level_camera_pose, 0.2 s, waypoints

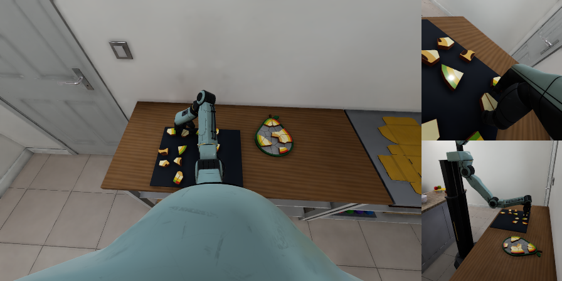R -145 754 558, 0 100 0, -100 0 4, 19, tips 20 29 148, 20 83 150, 8 52 87, -13 49 77. Base. Camera 1632, 0 83 55, 100 0 0
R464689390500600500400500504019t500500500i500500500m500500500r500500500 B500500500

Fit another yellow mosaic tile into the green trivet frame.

R464688390500600500400500504004t501510498i502490498m500500496r500500497
